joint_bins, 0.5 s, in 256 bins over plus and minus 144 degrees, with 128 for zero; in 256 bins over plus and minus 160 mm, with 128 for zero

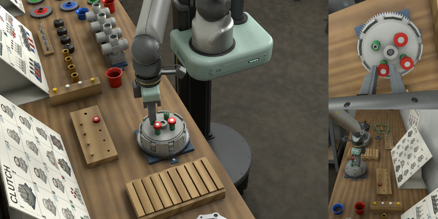R joints 57 22 12 112 -6 47 -119, 351 -337 108, 0 0 -100, 97 -23 0, 21. Torso joints 484. Base. Camera 1284 -608 1024, -69 23 -68, 36 93 -5

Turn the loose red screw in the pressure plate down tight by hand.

118 128 116 128 134 128 179 0 128 128 128 128
